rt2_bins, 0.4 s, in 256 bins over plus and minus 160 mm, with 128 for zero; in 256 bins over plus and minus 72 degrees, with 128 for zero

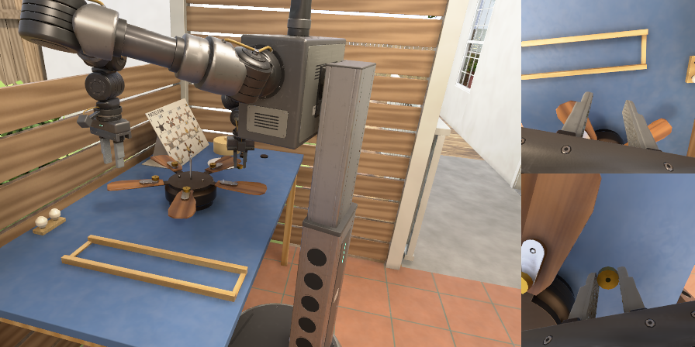R 349 -222 886, 0 0 -100, -81 -59 0, 27. L 424 351 1066, 0 0 -100, 100 -8 0, 42. Base. Camera -341 984 1436, 40 -83 -39, -89 -46 6

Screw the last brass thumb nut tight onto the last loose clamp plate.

0 127 198 142 128 128 201 220 128 128 128 128 128 128 159 128 128 128
